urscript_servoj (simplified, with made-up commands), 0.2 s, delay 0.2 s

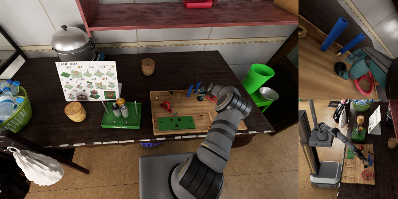R joints 41 70 18 64 -9 13 -17, 603 -274 796, 0 1 -100, 97 -25 0, 37, tips 13 14 104, 17 64 105, 3 65 105. Torso joints 578. Base. Camera 15 153 1543, 61 -4 -79, -7 -100 0
servoj([0.7227, 1.2161, 0.3214, 1.1125, -0.1511, 0.2326, -0.3048])
rq_move(137)
set_thumb([0.013, 0.014, 0.104])
set_index([0.017, 0.064, 0.105])
set_middle([0.003, 0.065, 0.105])
set_torso([0.578])
set_base([0.000, 0.000, 0.0000])

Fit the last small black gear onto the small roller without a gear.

servoj([0.7071, 1.2897, 0.3146, 1.0352, -0.1570, 0.2309, -0.3125])
rq_move(134)
set_thumb([0.013, 0.014, 0.105])
set_base([0.000, 0.000, 0.0002])
